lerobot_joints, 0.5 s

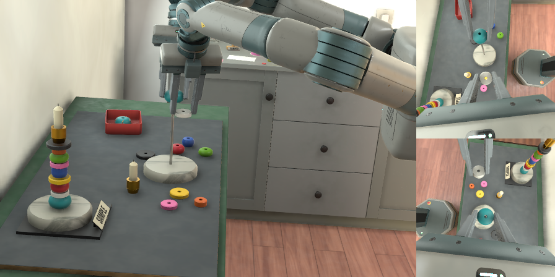R joints 108 8 -95 68 -61 74 -31, 681 110 228, 1 40 -92, 100 -1 0, 48. L joints 122 48 -111 94 123 -73 146, 642 243 238, 11 -38 -92, -96 -28 -1, 37. Torso joints 626. Camera 488 1752 743, 6 -93 -36, -99 -8 6
{"right_j1.pos": 108.4, "right_j2.pos": 8.1, "right_j3.pos": -95.4, "right_j4.pos": 68.1, "right_j5.pos": -60.6, "right_j6.pos": 73.9, "right_j7.pos": -31.1, "right_grip.pos": 37, "left_j1.pos": 121.7, "left_j2.pos": 48.4, "left_j3.pos": -110.6, "left_j4.pos": 93.8, "left_j5.pos": 122.7, "left_j6.pos": -72.9, "left_j7.pos": 146.3, "left_grip.pos": 29, "t1.pos": 626.1}

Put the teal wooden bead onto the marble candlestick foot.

{"right_j1.pos": 104.3, "right_j2.pos": 9.1, "right_j3.pos": -97.4, "right_j4.pos": 71.5, "right_j5.pos": -63.9, "right_j6.pos": 69.1, "right_j7.pos": -30.1, "right_grip.pos": 33, "left_j1.pos": 121.7, "left_j2.pos": 48.4, "left_j3.pos": -110.6, "left_j4.pos": 93.7, "left_j5.pos": 122.7, "left_j6.pos": -72.9, "left_j7.pos": 146.3, "left_grip.pos": 25, "t1.pos": 626.0}
